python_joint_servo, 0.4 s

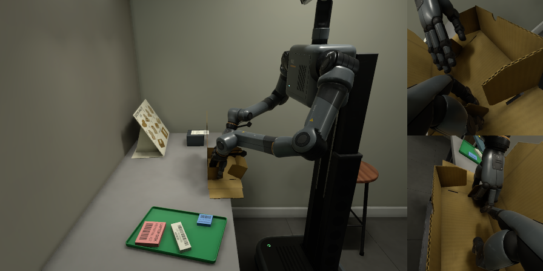R joints -8 43 -35 119 33 -53 -9, 399 -162 874, -5 -7 -100, 65 75 -8, 68, tips 23 65 109, 34 146 93, 6 153 101, -22 144 97. L joints 24 31 -58 95 44 -51 -36, 477 23 843, 19 14 -97, -7 99 13, 23, tips 19 -45 121, 25 -59 122, 6 -111 123, -16 -81 121. Torso joints 815. Base. Camera 596 1113 1462, -4 -94 -35, -100 6 -2
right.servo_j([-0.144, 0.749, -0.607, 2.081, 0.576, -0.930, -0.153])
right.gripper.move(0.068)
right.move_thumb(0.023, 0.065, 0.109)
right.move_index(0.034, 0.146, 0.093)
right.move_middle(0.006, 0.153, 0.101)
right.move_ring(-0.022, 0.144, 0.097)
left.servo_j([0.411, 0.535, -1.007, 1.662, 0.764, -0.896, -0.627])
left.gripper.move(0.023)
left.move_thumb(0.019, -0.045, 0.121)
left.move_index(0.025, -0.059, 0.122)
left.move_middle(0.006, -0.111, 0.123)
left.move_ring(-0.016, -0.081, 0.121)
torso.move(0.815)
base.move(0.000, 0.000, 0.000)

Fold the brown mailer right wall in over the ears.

right.servo_j([-0.366, 0.866, -0.400, 2.309, 0.581, -1.009, -0.040])
right.gripper.move(0.065)
right.move_index(0.034, 0.143, 0.096)
right.move_middle(0.006, 0.153, 0.102)
right.move_ring(-0.021, 0.144, 0.097)
left.servo_j([0.424, 0.518, -1.021, 1.628, 0.766, -0.907, -0.631])
left.gripper.move(0.009)
left.move_thumb(0.020, -0.059, 0.115)
left.move_index(0.024, -0.049, 0.117)
left.move_middle(0.006, -0.113, 0.124)
left.move_ring(-0.015, -0.082, 0.121)
base.move(0.000, 0.000, -0.001)
